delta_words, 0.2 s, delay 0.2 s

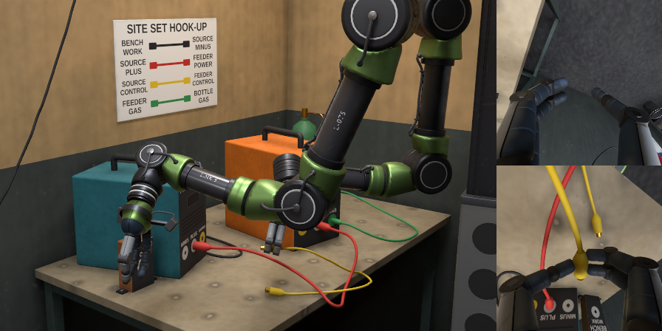R 62 612 1584, -19 98 -3, -11 -6 -99, 12, tips 0 -13 125, 12 16 130, -12 16 129. L -241 539 1276, -12 98 -13, -20 -15 -97, 35, tips 0 26 145, 12 -25 146, -12 -26 147. Base. Camera 712, 0 24 97, 100 0 0

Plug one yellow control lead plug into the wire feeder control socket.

R right 33 up 31 away 62 tipaway 5 cw 10 tipright 2 close 12t500513492i500486493m500487493 L right 0 close 1i500500500m500501500 B500500500
